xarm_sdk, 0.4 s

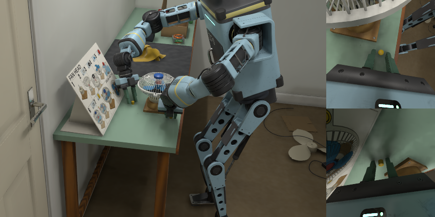R 497 -2 16, -20 38 -90, -88 -47 0, 29. L 333 165 19, -17 -55 -82, -96 29 1, 29. Base. Camera 733 1821 991, -19 -86 -48, -98 18 6
right.set_servo_cartesian([497.0, -2.5, 16.4, 179.8, 25.2, -62.3])
right.set_gripper_position(221)
left.set_servo_cartesian([333.3, 164.9, 19.0, 179.4, -35.0, -106.7])
left.set_gripper_position(223)
base.move(0.0, 0.0, 0.0)

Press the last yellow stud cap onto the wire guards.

right.set_servo_cartesian([496.7, -2.9, 16.2, 180.4, 25.1, -62.0])
right.set_gripper_position(0)
left.set_servo_cartesian([332.6, 163.6, 18.0, 179.5, -35.0, -106.7])
base.move(0.1, 0.0, 0.0)
